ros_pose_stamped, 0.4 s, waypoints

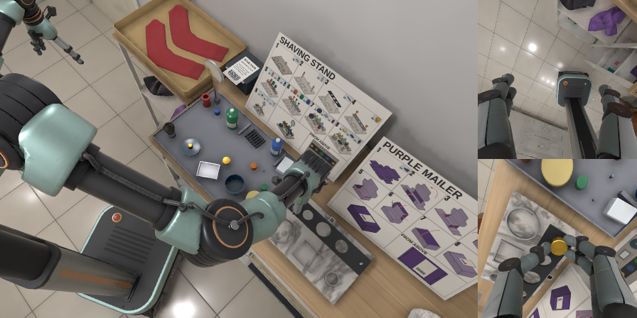R 290 -648 102, 0 0 -100, 99 15 0, 17, tips 0 -17 145, 12 17 146, -12 16 146. L 491 230 189, 0 0 -100, 0 -100 0, 126, tips 0 75 145, 12 -74 147, -12 -74 147. Base. Camera -39 -587 1032, 39 14 -91, 33 -95 0
right_pose: {position: {x: 0.2895, y: -0.6481, z: 0.1021}, orientation: {x: 0.650, y: 0.760, z: 0.000, w: 0.000}}
right_gripper: {position: 0.0167}
right_thumb: {thumb_x: 0.0000, thumb_y: -0.0170, thumb_z: 0.1450}
right_index: {index_x: 0.0115, index_y: 0.0171, index_z: 0.1464}
right_middle: {middle_x: -0.0115, middle_y: 0.0165, middle_z: 0.1464}
left_pose: {position: {x: 0.4911, y: 0.2301, z: 0.1889}, orientation: {x: -1.000, y: 0.000, z: 0.001, w: 0.000}}
left_gripper: {position: 0.1261}
left_thumb: {thumb_x: 0.0000, thumb_y: 0.0751, thumb_z: 0.1455}
left_index: {index_x: 0.0115, index_y: -0.0741, index_z: 0.1465}
left_middle: {middle_x: -0.0115, middle_y: -0.0741, middle_z: 0.1465}
base: {forward: 0.0000, left: 0.0000, turn_left: 0.000}

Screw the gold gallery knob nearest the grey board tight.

right_pose: {position: {x: 0.2896, y: -0.6454, z: 0.1025}, orientation: {x: 0.923, y: 0.385, z: 0.000, w: -0.001}}
right_gripper: {position: 0.0021}
right_thumb: {thumb_x: 0.0000, thumb_y: 0.0087, thumb_z: 0.1317}
right_index: {index_x: 0.0115, index_y: -0.0028, index_z: 0.1384}
right_middle: {middle_x: -0.0115, middle_y: -0.0035, middle_z: 0.1384}
left_pose: {position: {x: 0.4910, y: 0.2303, z: 0.1889}, orientation: {x: -1.000, y: 0.000, z: 0.001, w: 0.000}}
base: {forward: -0.0001, left: -0.0004, turn_left: 0.000}
